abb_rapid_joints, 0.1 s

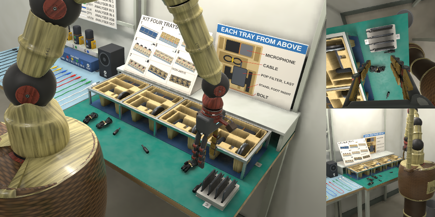R joints 39 23 28 102 3 26 -126, 435 -324 114, 2 1 -100, -99 11 -2, 66. Torso joints 285. Base. Camera -349 -710 825, 69 50 -52, 61 -79 4
MoveAbsJ [39.4,23.4,27.8,102.2,2.7,25.7,-125.5], vmax, fine, tool0;
g_MoveTo 66.3;
Set_torso [284.9];
Set_base [0.0,0.0,0.0];

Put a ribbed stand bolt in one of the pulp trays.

MoveAbsJ [41.7,23.5,31.1,105.0,0.6,19.7,-124.9], vmax, fine, tool0;
Set_base [0.1,-0.1,0.0];
